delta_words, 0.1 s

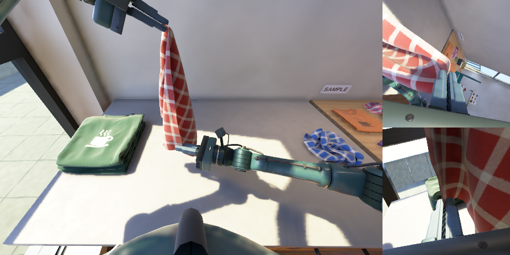R -41 386 336, -96 4 28, 28 0 96, 2. L -67 41 398, 77 49 41, 43 -87 24, 2. Base. Head 0 41. Camera 1335, 0 66 75, 100 0 0

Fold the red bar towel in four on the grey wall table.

R close 2 L right 0 close 1 B500500500 E500500
